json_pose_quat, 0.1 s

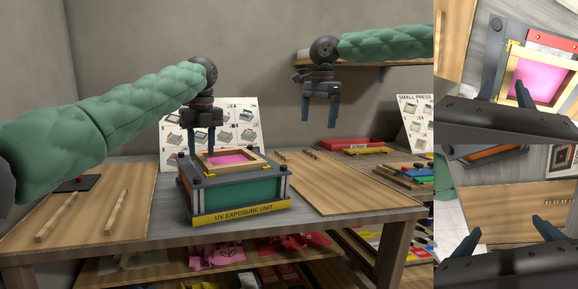R 653 -524 216, 0 0 -100, 97 -26 0, 110. L 755 -154 151, 1 0 -100, -25 -97 0, 42. Base. Camera 213 161 353, 80 -54 -28, -56 -83 0
{"right": {"position": [0.653, -0.524, 0.216], "rotation": [0.000, 0.793, 0.610, -0.002], "gripper": 0.110}, "left": {"position": [0.755, -0.154, 0.151], "rotation": [0.001, 0.992, -0.125, 0.003], "gripper": 0.042}, "base": [0.000, 0.000, 0.000]}

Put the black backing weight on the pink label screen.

{"left": {"position": [0.780, -0.131, 0.169], "rotation": [-0.001, 0.997, -0.081, 0.013]}}
